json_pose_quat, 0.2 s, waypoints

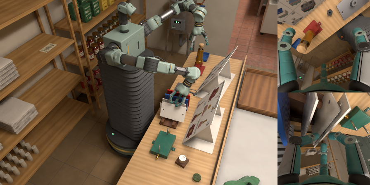R 539 -148 149, -26 -45 -85, 18 -89 42, 27, tips 0 -22 146, 19 11 146, -18 10 146. L 431 350 318, 0 0 -100, 0 -100 0, 142, tips 0 82 147, 71 -41 147, -71 -41 147. Base. Camera 1065 -1174 1278, -47 58 -67, 81 59 -5
{"right": {"position": [0.539, -0.148, 0.149], "rotation": [0.225, 0.961, 0.058, -0.150], "gripper": 0.027, "thumb": [0.000, -0.022, 0.146], "index": [0.019, 0.011, 0.146], "middle": [-0.018, 0.010, 0.146]}, "left": {"position": [0.431, 0.350, 0.318], "rotation": [0.000, 1.000, 0.000, -0.001], "gripper": 0.142, "thumb": [0.000, 0.082, 0.147], "index": [0.071, -0.041, 0.147], "middle": [-0.071, -0.041, 0.147]}, "base": [0.000, 0.000, 0.000]}

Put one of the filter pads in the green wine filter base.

{"right": {"position": [0.541, -0.154, 0.137], "gripper": 0.030, "thumb": [0.000, -0.023, 0.147], "index": [0.020, 0.011, 0.146], "middle": [-0.020, 0.011, 0.146]}, "left": {"position": [0.431, 0.351, 0.318], "rotation": [0.000, 1.000, 0.000, 0.000]}}
